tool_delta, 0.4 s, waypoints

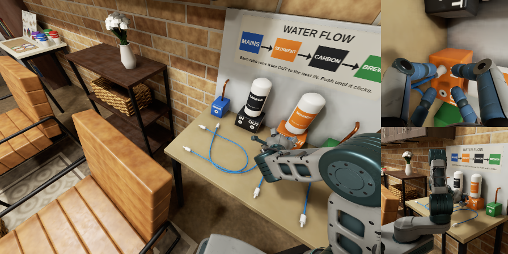R 418 582 474, 52 48 71, 77 -62 -15, 43, tips 0 -32 157, 30 0 157, 0 30 157, -34 0 158. Base. Camera 654, 0 72 70, 100 0 0

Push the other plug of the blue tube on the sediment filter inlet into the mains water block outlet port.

R530496453509496497499t500501500i500500500m500501500r503500500 B500500500
